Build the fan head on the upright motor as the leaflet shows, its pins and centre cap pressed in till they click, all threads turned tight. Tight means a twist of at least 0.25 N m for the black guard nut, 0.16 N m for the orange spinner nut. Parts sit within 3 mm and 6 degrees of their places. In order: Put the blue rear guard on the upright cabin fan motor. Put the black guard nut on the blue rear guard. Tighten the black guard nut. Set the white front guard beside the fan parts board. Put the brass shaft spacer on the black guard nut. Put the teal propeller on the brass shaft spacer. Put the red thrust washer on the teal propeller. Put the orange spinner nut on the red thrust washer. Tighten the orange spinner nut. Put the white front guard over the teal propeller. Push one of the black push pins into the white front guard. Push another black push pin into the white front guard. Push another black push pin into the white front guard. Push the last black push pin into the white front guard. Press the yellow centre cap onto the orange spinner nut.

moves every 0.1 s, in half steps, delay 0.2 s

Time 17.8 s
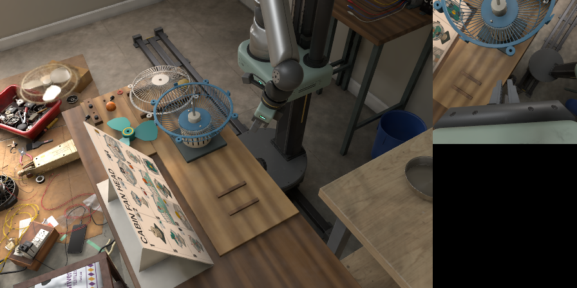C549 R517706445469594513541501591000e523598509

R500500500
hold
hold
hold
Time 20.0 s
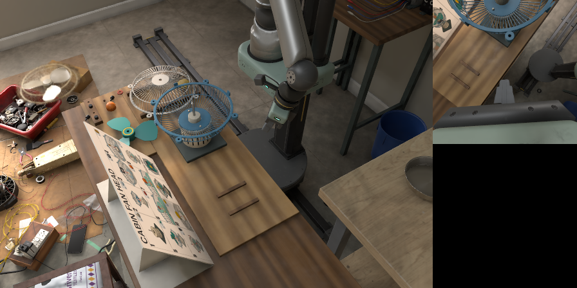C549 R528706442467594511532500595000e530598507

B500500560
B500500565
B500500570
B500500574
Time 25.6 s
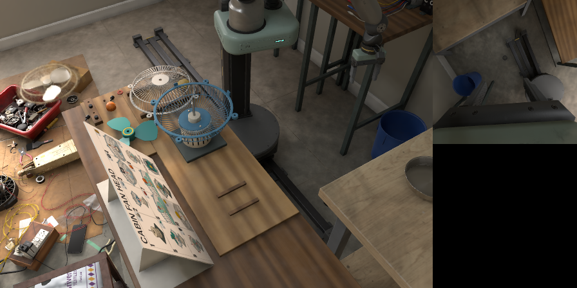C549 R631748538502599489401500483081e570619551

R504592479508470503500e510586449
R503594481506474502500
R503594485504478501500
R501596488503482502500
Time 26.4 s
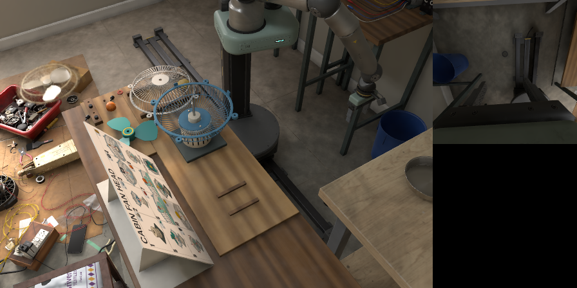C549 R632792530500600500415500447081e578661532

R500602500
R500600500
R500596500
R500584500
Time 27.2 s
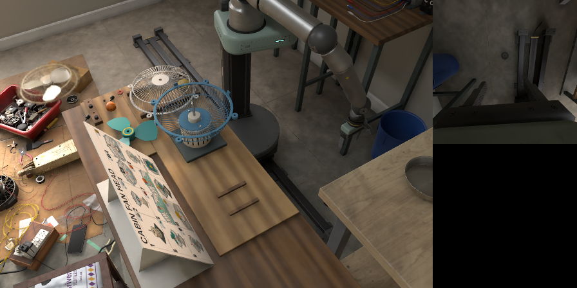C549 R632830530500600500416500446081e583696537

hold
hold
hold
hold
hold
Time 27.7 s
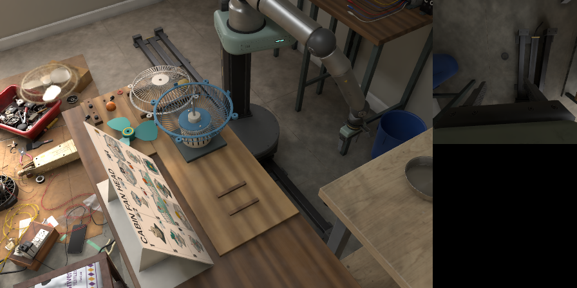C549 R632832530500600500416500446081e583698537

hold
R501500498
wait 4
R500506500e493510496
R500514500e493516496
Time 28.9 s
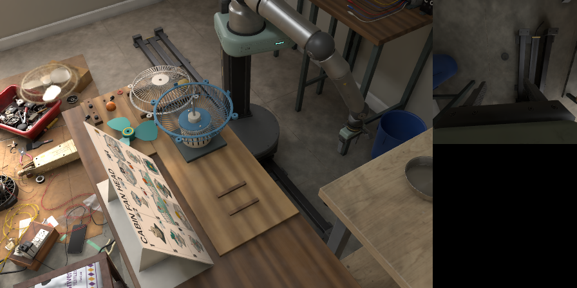C549 R633836530500600500416500446081e582703537

R500542500e500542500
R500548500e499548502
R500548500e501548503
R500546500e501544503
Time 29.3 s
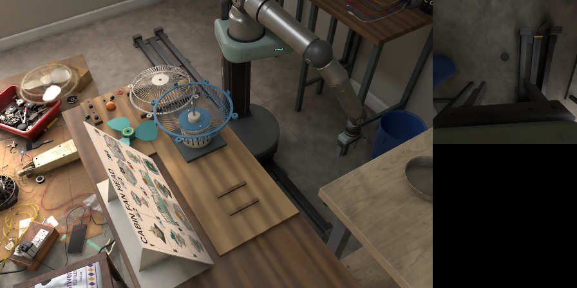C549 R632844530500600500416500446081e582709537

R500540500e500540500
R500540500e500540500
R500542500e500542500
R500542500e500542500
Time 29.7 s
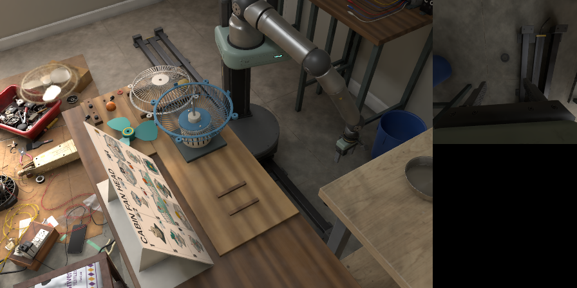C549 R632855530500600500416500446081e582722537

R500538500e498538499
R500536500e500536500
R500536500e500536500
R500536500e500536500
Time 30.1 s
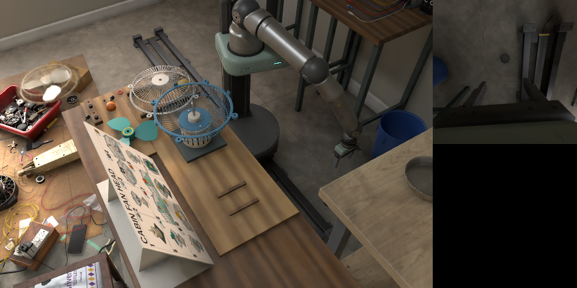C549 R632864530500600500416500446081e582731537

R500536500e500536500
R500534500e501534498
R500538500e500538500
R501536498e500536500
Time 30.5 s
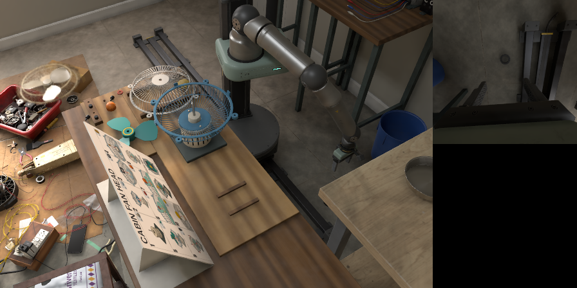C549 R632872530500600500416500446081e582739537

R500538500e500538500
R500538500e500538500
R500540500e500538500
R500542500e500542500
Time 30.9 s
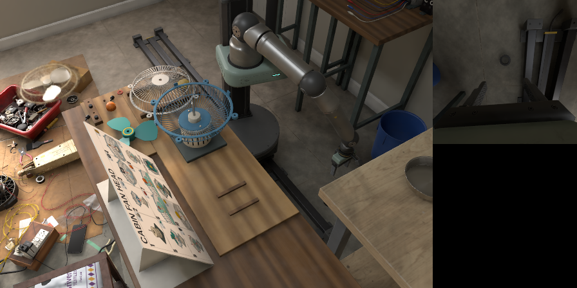C549 R632880530500600500416500446081e582747537

R500542500e500542500
R500540500e500540500
R500538500e500538500
R500538500e500538500
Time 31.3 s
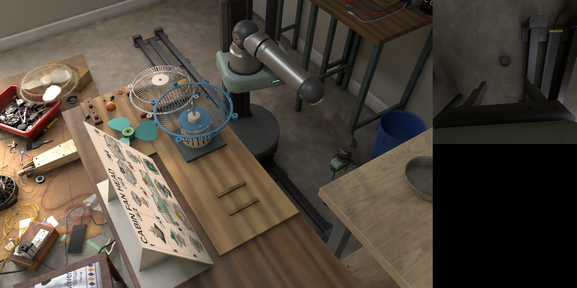C549 R632888530500600500416500446081e582754537

R500538500e500538500
R500538500e500538500
R500536500e500536500
R500536500e500536500
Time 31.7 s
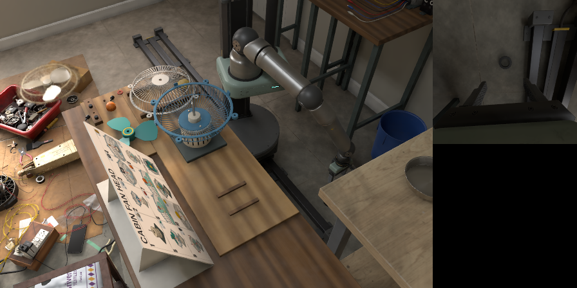C549 R632898530500600500416500446081e582764537

R500536500e500536500
R500536500e500534500
R500536500e500536500
R500536500e500536500
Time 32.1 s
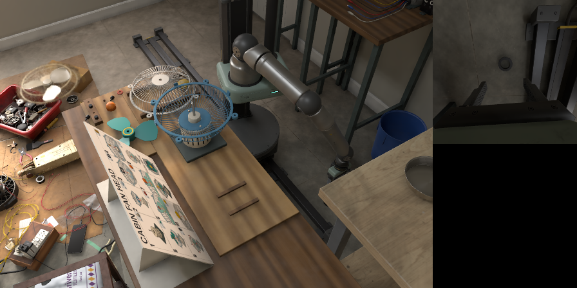C549 R632906530500600500416500446081e582772537

R500536500e500536500
R500536500e500536500
R500536500e500536500
R500536500e500536500
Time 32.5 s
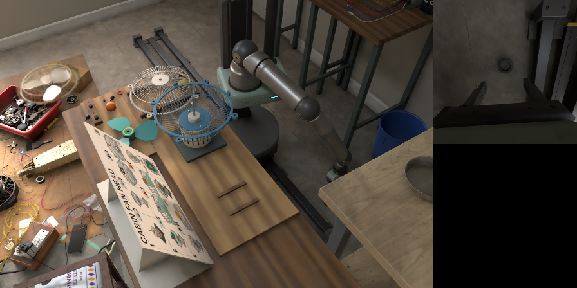C549 R632914530500600500416500446081e582780537

R500534500e500534500
R500534500e500534500
R500534500e500534500
R500534500e500534500
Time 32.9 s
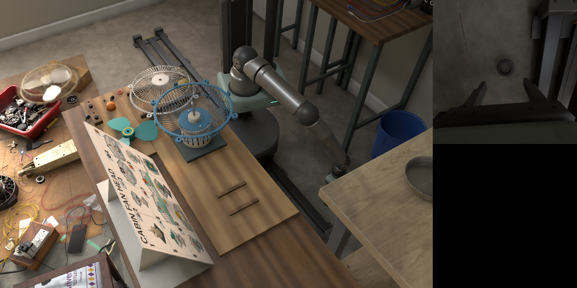C549 R632921530500600500416500446081e582788537

R500532500e501534498
R500532500e499530497
R500528500e501526496
R500520500
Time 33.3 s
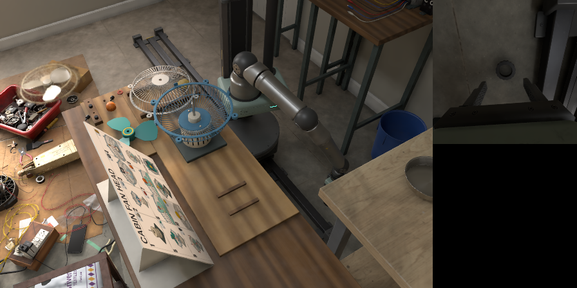C549 R633929530500600500416500446081e582795537

R500512500e500512500
R501506498
hold
hold
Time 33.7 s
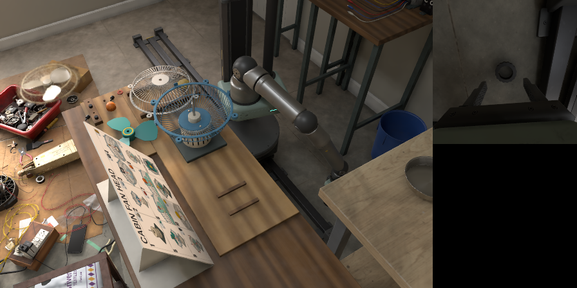C549 R632932530500600500416500446081e582798537

hold
R499516497
R499532494
R499540494
R502540494501500498500
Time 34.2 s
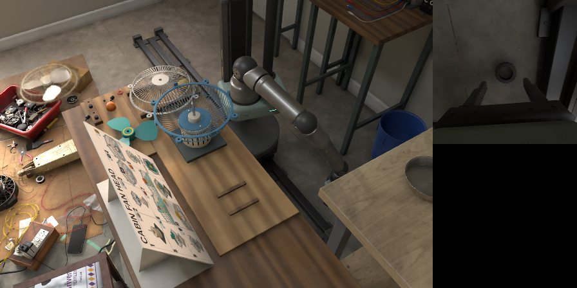C549 R632934529500600500416500446081e582802537

R501540496
R499536497
R500528500
R500522500
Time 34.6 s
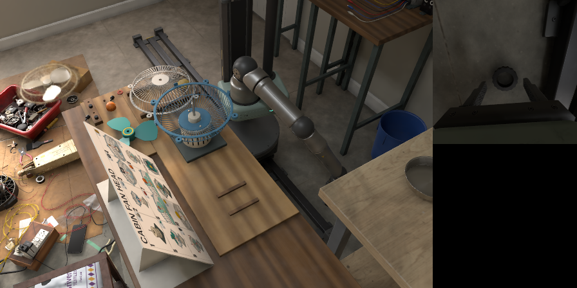C549 R632943528500600500416500446081e580812540

R500516500
R500514500
R502508501
hold
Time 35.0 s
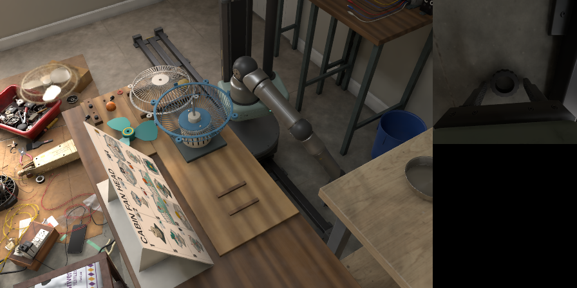C549 R632947528500600500416501446081e580816542

R500500500
hold
R500500500500500500460
R500500500500500500460
R500500500500500500460
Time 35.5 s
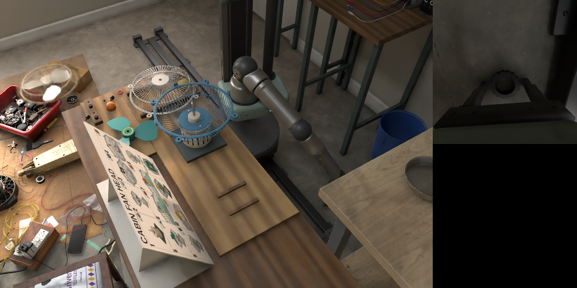C549 R633948528500600500416501446081e580817543

R500500500500500500490
R500498500500500500490
R500484500500500500490
R500468500
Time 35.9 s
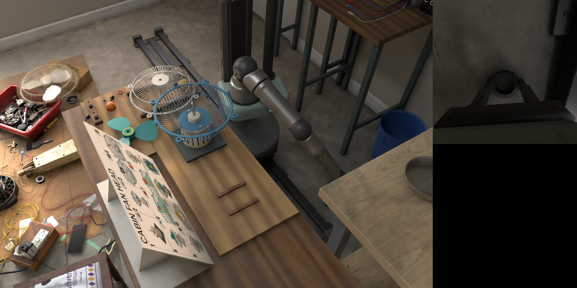C549 R633948528500600500416501446060e580817543

R501456498
R498452499
R498460499
R500474500
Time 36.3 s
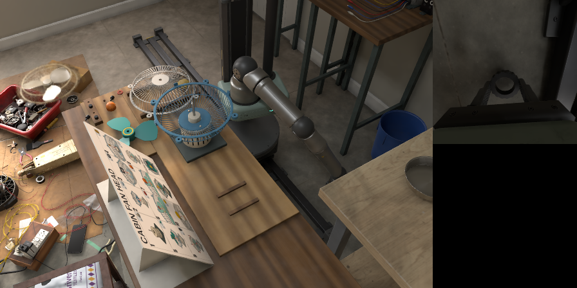C549 R633939528501600500416501446060e581806539

R499488502
hold
R500500500
hold
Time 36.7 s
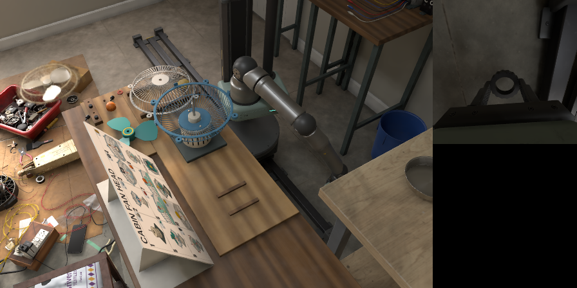C549 R632935528500600500416501446060e581802537

hold
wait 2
R500494500
R500486500e495490497
R500480500e495484497
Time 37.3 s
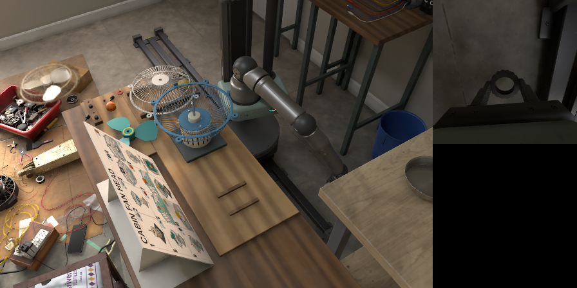C549 R633935528500600500416501446060e581802537

R500476500e497478501
R499470502e502470501
R500462500e502462501
R500458500e500458500
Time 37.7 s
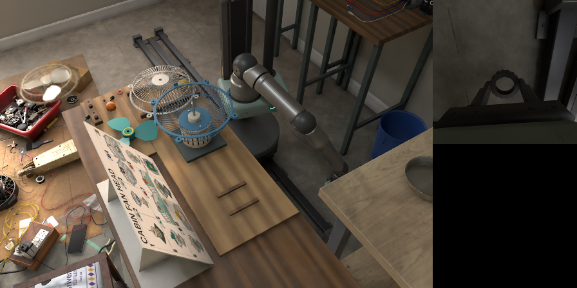C549 R633929528501600500416501446060e581796537

R500450500e501452498
R500446500e501446498
R500448500e501448498
R500452500e500454500
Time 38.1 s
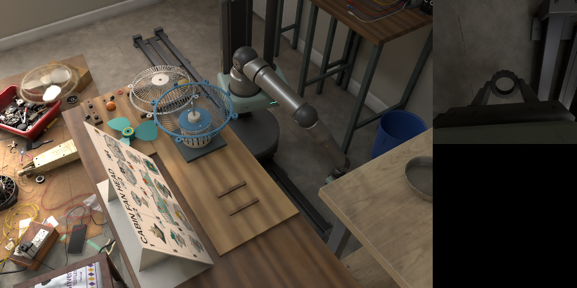C549 R632918528500600500416501446060e581786537

R500454500e500456500
R500454500e500454500
R500456500e500456500
R500456500e500458500
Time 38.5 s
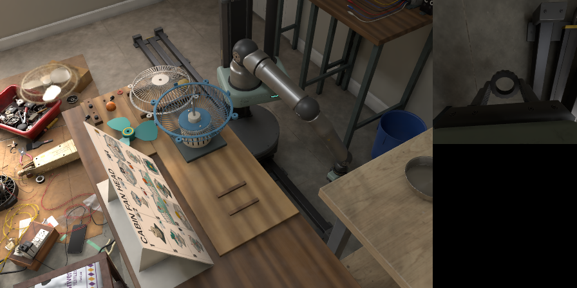C549 R632909528500600500416501446060e581778536

R500456500e500458500
R500456500e500456500
R500456500e500456500
R500458500e502458501
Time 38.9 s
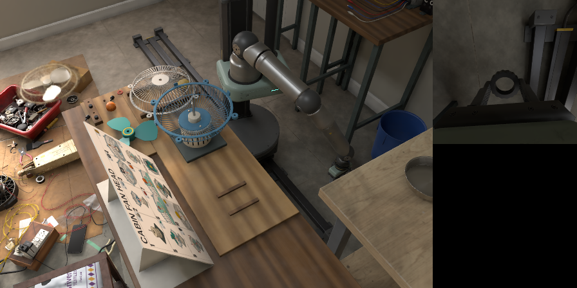C549 R632899528500600500416501446060e581768536

R500456500e500458500
R502454501e500456500
R500456500e500458500
R500458500e502458501
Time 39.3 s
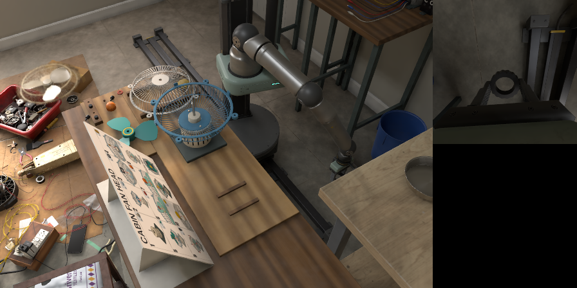C549 R633888528500600500416501446060e581755536

R500458500e500458500
R500456500e500456500
R500454500e500456500
R500456500e500458500
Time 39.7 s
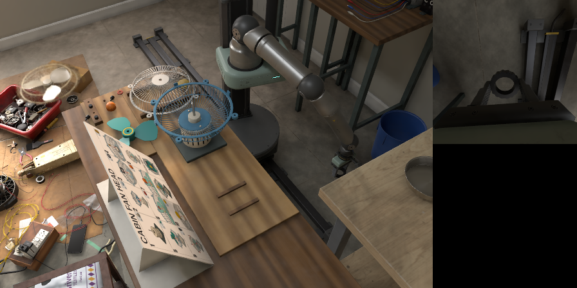C549 R632879528500600500416501446060e581746536

R500458500e500458500
R500458500e500458500
R500456500e500456500
R500456500e500456500
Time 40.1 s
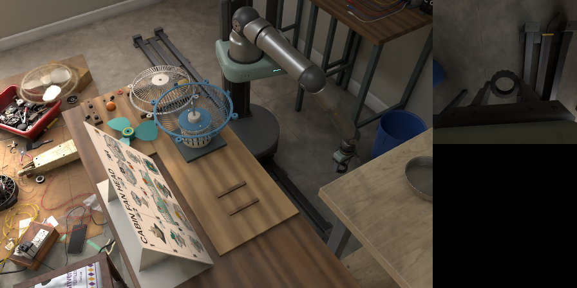C549 R633869528500600500416501446060e581737536

R500458500e500458500
R500458500e500458500
R500456500e500456500
R500456500e500456500
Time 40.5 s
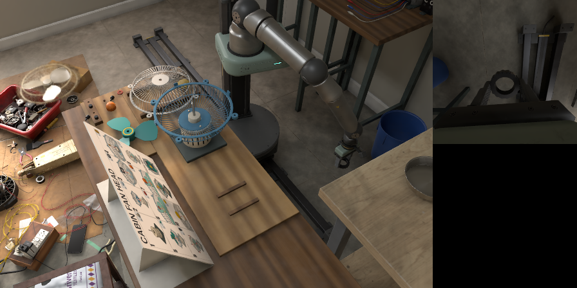C549 R633860528500600500416501446060e581727536

R500458500e500458500
R500458500e500460500
R500458500e500458500
R500460500e502460501
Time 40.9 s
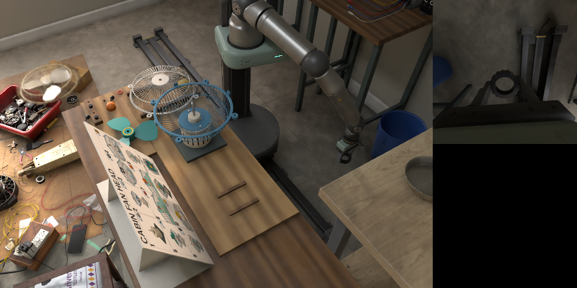C549 R633850528500600500416501446060e581718536

R500460500e502460501
R500460500e500462500
R500464500e499466502
R500470500e499472504
